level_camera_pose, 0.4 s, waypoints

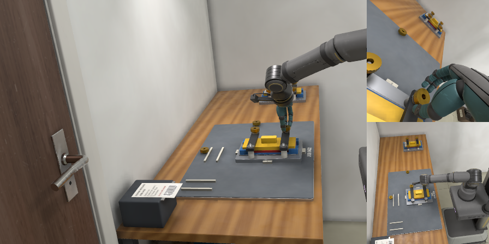R 267 501 1340, 0 100 1, 46 -1 89, 34, tips 13 16 105, 21 63 106, 6 62 105. Base. Camera 1338, -4 31 95, 99 14 0
R567625585500600501546499589034t500500500i500500500m500500500 B500500500

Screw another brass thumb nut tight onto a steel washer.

R567626585500600500450500587036t500499500i499500500m500501500
